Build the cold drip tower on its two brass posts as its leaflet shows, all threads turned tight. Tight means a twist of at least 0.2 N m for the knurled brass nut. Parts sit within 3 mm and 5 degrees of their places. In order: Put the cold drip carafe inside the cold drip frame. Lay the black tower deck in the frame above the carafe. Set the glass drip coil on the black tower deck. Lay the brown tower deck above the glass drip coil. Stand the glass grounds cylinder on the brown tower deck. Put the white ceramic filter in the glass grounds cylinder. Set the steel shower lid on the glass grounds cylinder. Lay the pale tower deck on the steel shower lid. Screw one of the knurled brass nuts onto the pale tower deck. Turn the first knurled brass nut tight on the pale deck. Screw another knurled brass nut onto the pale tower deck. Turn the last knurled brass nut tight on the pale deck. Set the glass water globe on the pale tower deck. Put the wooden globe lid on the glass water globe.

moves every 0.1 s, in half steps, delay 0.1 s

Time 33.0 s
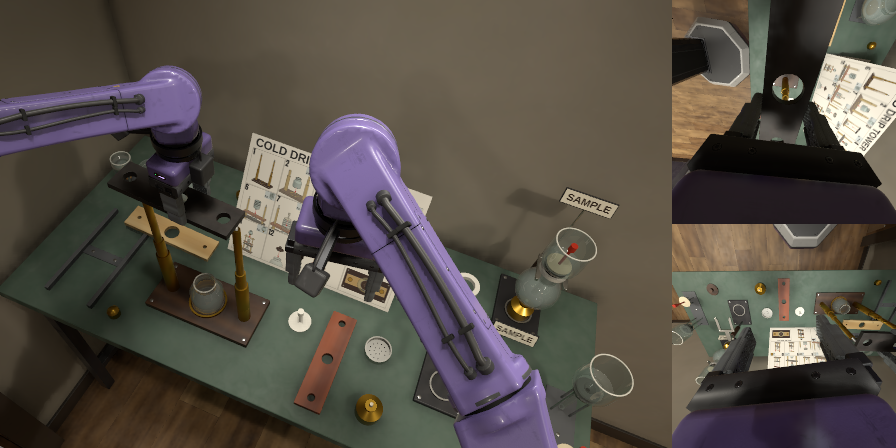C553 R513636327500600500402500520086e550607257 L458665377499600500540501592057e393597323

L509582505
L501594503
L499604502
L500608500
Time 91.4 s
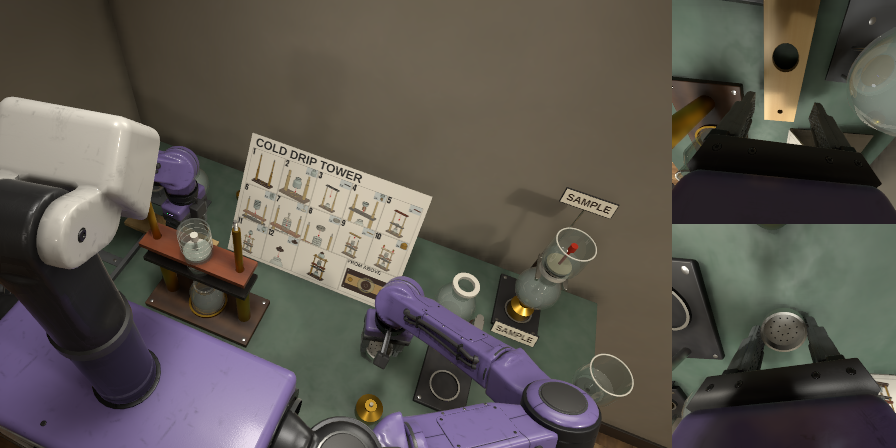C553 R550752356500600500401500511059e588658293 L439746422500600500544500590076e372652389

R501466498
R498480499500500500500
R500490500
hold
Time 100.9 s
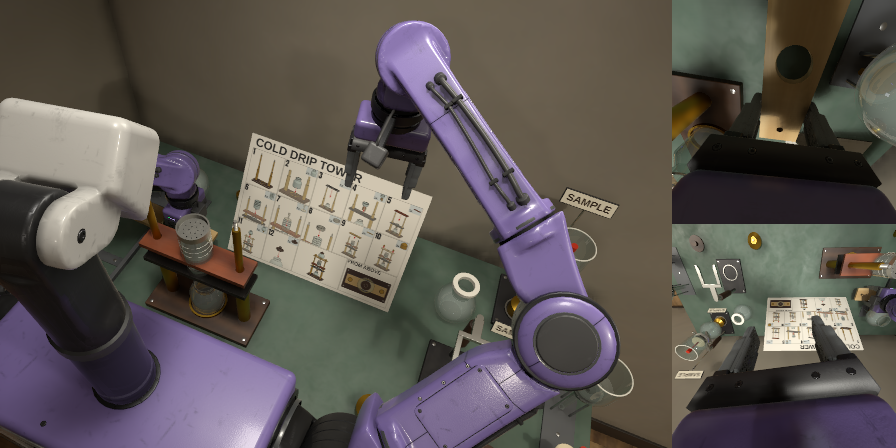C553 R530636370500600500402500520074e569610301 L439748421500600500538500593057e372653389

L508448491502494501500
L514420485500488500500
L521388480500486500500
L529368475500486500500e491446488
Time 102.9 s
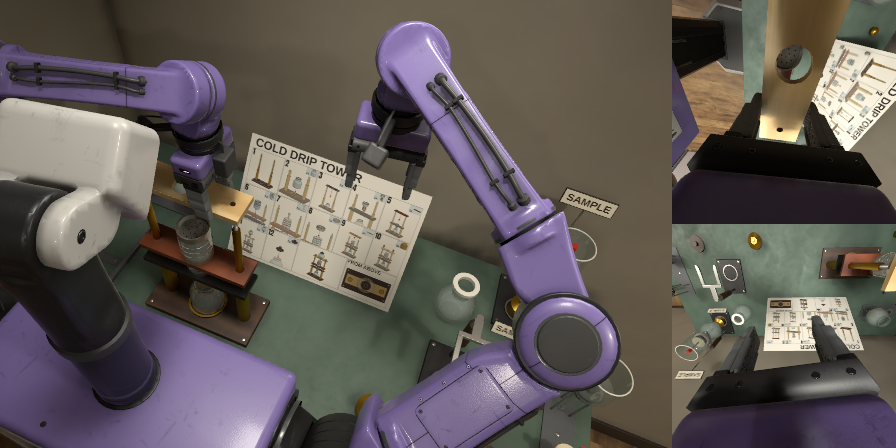C553 R530636370500600500402500520074e569610301 L467662377507600498537500593057e379611376

L502510492
hold
hold
hold
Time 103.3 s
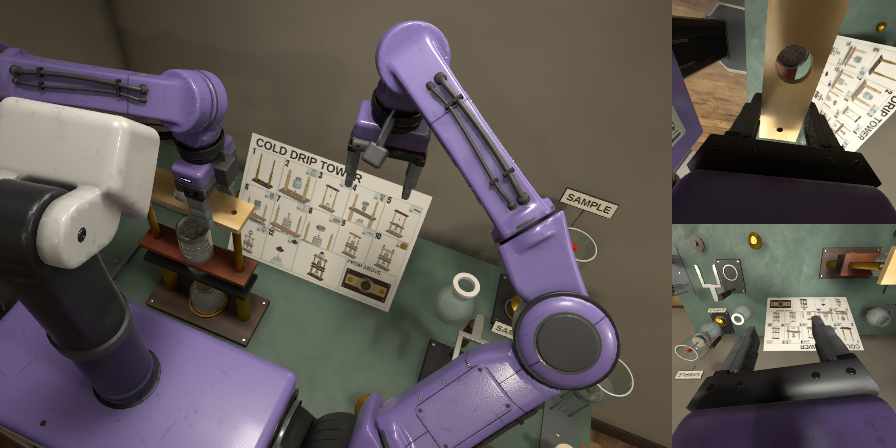C553 R530636370500600500402500520074e569610301 L468664376507600497537500593057e380611376

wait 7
L500502500
L500504500501500498500
L500508500
L500508500
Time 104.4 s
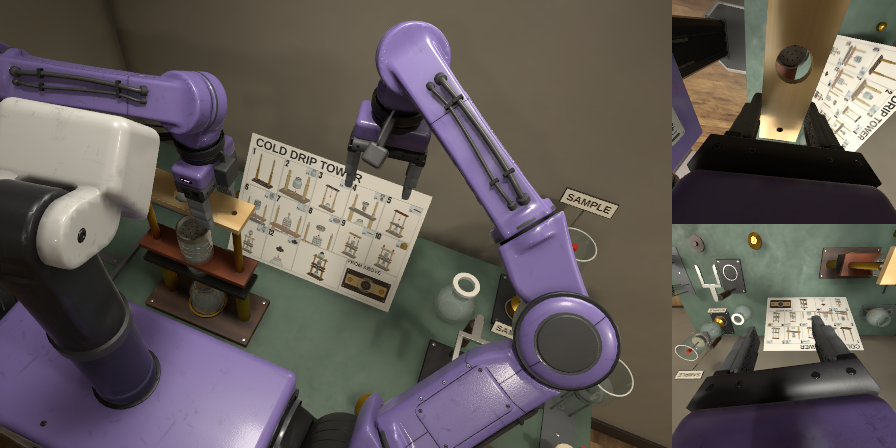C553 R530636370500600500402500520074e569610301 L468665376508600497537500593057e380611376

L499510502
L501512503
L502512501
L500512500
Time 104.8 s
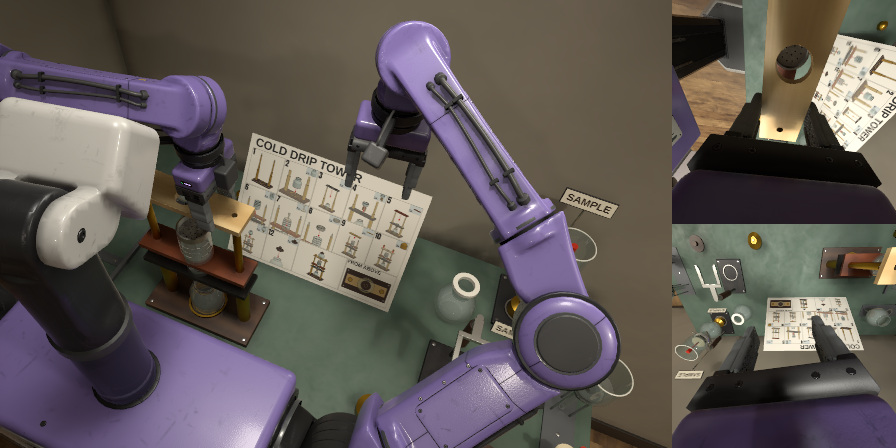C553 R530636370500600500402500520074e569610301 L468667376508600497537499593057e379612377

L498512499
L498512499
L500512500
L500512500
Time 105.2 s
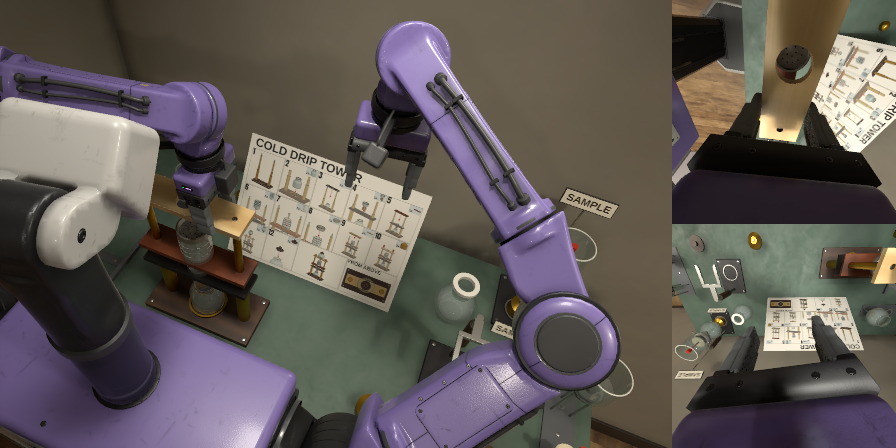C553 R530636370500600500402500520074e569610301 L468669376508600497537499593057e379612377

L500512500
L500512500
L500512500
L500512500
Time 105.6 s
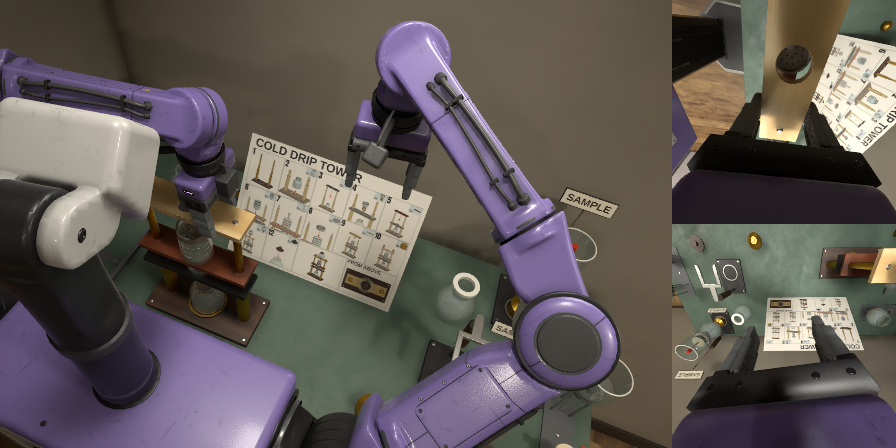C553 R530636370500600500402500520074e569610301 L468671376508600497537500593057e380613378

L501510498e499510509
L500508500e500510507
L500504500
hold
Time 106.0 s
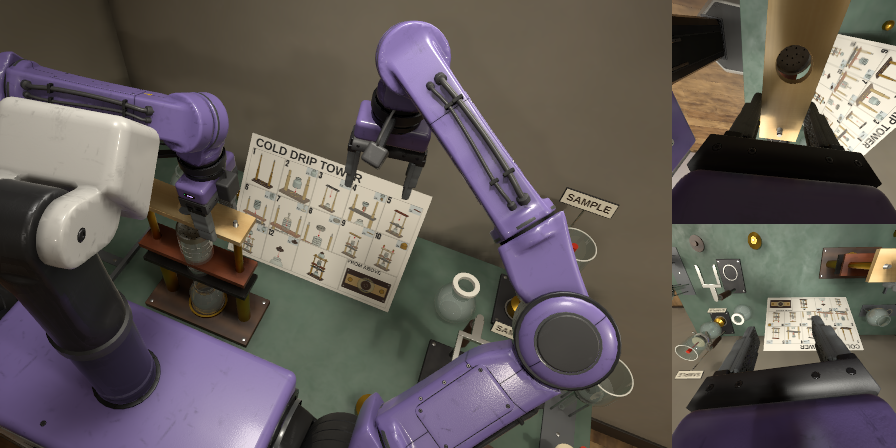C553 R530636370500600500402500520074e569610301 L468673376508600497537499593057e380614379

hold
L500504500498500499515
hold
hold
L500500500500500500500
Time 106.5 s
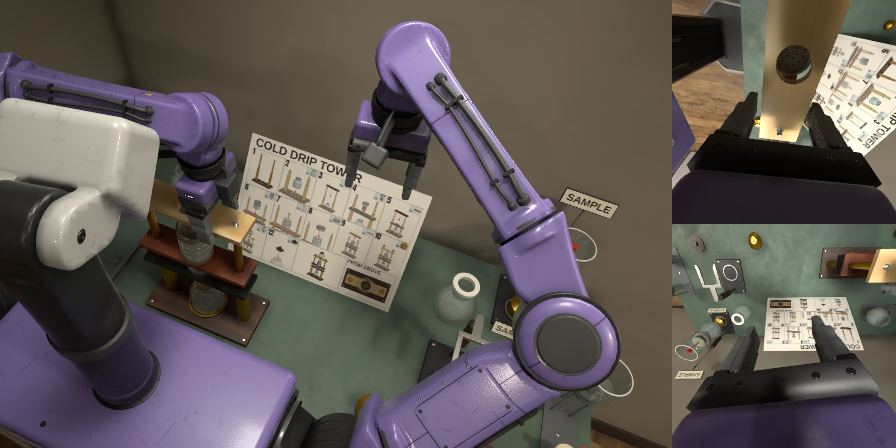C553 R530636370500600500402500520074e569610301 L468673376508600497537500593072e380615379

hold
L498494499
L498488499
L497472501
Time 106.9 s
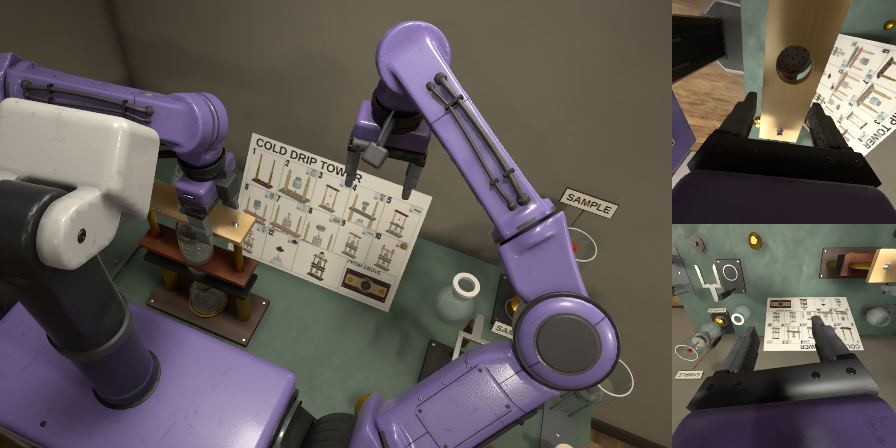C553 R530636370500600500402500520074e569610301 L468673376508600497537500593072e380615379

L497456501
L497438501
L497430501
L499436502
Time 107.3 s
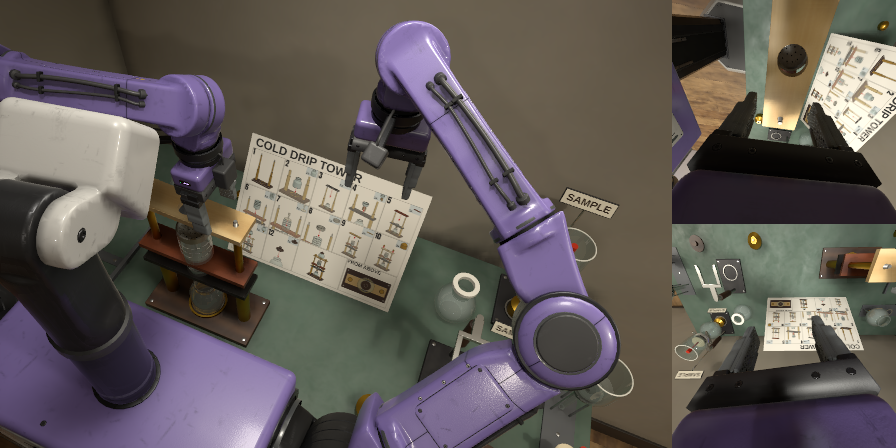C553 R530636370500600500402500520074e569610301 L467665376508600497537500593072e379612377

L500450500
L500470500499500502500
L500484500
hold
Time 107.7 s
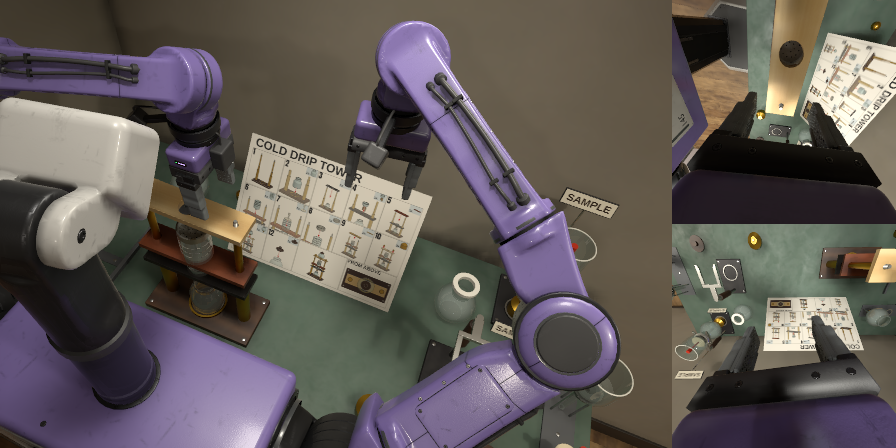C553 R530636370500600500402500520074e569610301 L467656376508600497537500593072e379609374

hold
hold
B496500501
B486500504
B471500508
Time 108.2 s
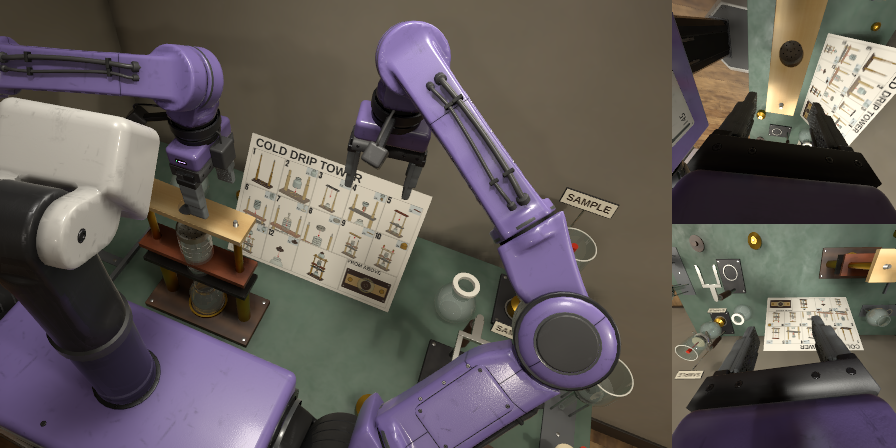C553 R530636370500600500402500520074e568610301 L467656376508600496537501593072e379608373

B457500511
B447499514
B441499517
B439499517
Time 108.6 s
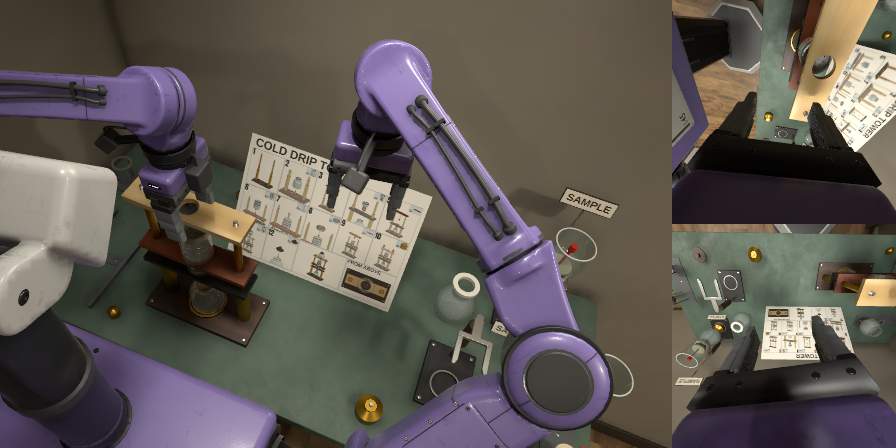C553 R521636357500600500401500517074e562610289 L459656361508600496535501594072e371608356

B442499514
B449499513
B461500510
B476500506
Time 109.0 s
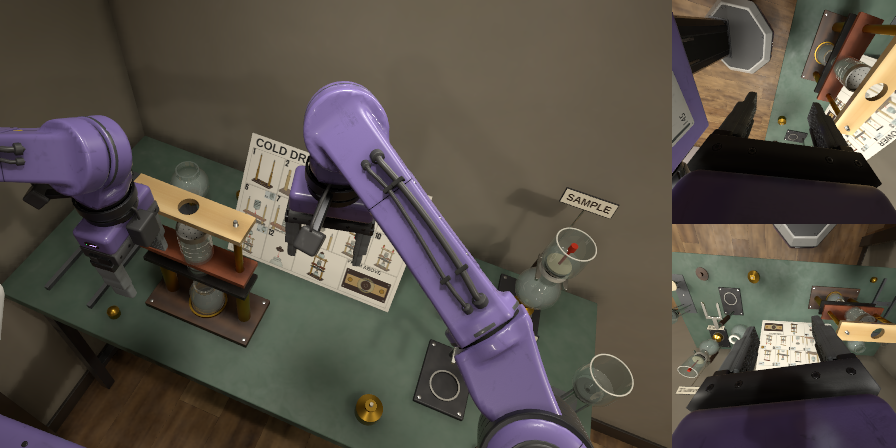C553 R509636337500600500401500512074e553610272 L447656339508600497530500595072e359608330

hold
hold
R504504509
hold
